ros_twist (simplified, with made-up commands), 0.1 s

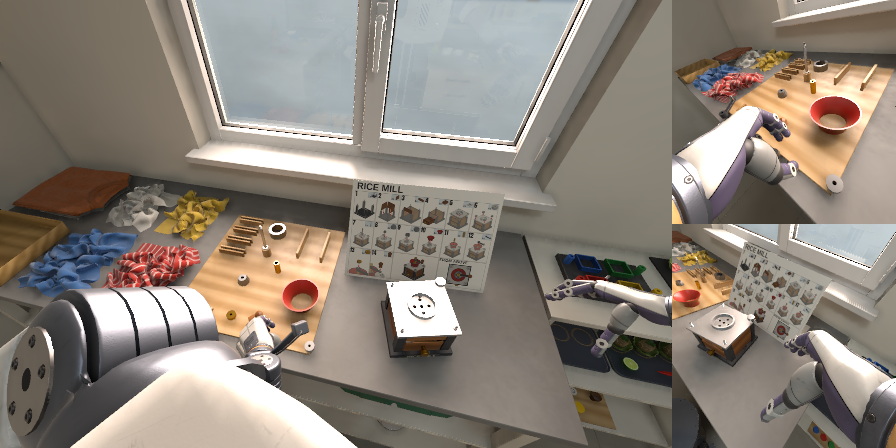R 632 -102 223, -34 26 -90, 61 79 0, 96, tips 15 -12 123, 21 106 124, 4 106 125, -13 107 122, -28 104 102. L 245 379 74, 42 9 -91, -4 -99 -11, 40, tips 15 -19 124, 23 -74 126, 6 -75 125, -10 -40 66, -21 -39 60. Base. Camera 111 56 753, 53 49 -69, 68 -74 0

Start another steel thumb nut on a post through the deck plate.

right_twist: {linear: {x: 0.000, y: 0.000, z: 0.000}, angular: {x: 0.00, y: 0.00, z: 0.00}}
right_gripper: {position: 0.096}
right_thumb: {thumb_x: 0.000, thumb_y: 0.000, thumb_z: 0.000}
right_index: {index_x: 0.000, index_y: 0.000, index_z: 0.000}
right_middle: {middle_x: 0.000, middle_y: 0.000, middle_z: 0.000}
right_ring: {ring_x: 0.000, ring_y: 0.000, ring_z: 0.000}
right_little: {little_x: 0.000, little_y: 0.000, little_z: 0.000}
left_twist: {linear: {x: -0.112, y: 0.071, z: -0.037}, angular: {x: -0.17, y: -0.11, z: 0.77}}
left_gripper: {position: 0.040}
left_thumb: {thumb_x: 0.000, thumb_y: 0.000, thumb_z: 0.000}
left_index: {index_x: 0.000, index_y: 0.000, index_z: 0.000}
left_middle: {middle_x: 0.000, middle_y: 0.000, middle_z: 0.000}
left_ring: {ring_x: 0.000, ring_y: 0.000, ring_z: 0.000}
left_little: {little_x: 0.000, little_y: 0.000, little_z: 0.000}
cmd_vel: {linear: {x: 0.000, y: 0.000}, angular: {z: 0.00}}
